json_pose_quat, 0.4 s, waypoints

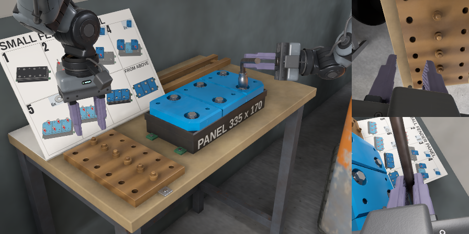R 90 -107 161, 74 67 4, 20 -28 94, 13. L 205 316 112, 0 0 -100, -34 -94 0, 40. Base. Camera -400 700 511, 60 -64 -48, -74 -68 -1
{"right": {"position": [0.090, -0.107, 0.161], "rotation": [0.170, 0.386, 0.574, 0.702], "gripper": 0.013}, "left": {"position": [0.205, 0.316, 0.112], "rotation": [0.001, -0.985, 0.175, 0.000], "gripper": 0.040}, "base": [0.000, 0.000, 0.000]}

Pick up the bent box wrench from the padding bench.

{"right": {"position": [0.085, -0.112, 0.158], "rotation": [0.175, 0.368, 0.548, 0.731], "gripper": 0.000}, "left": {"position": [0.205, 0.315, 0.112]}}
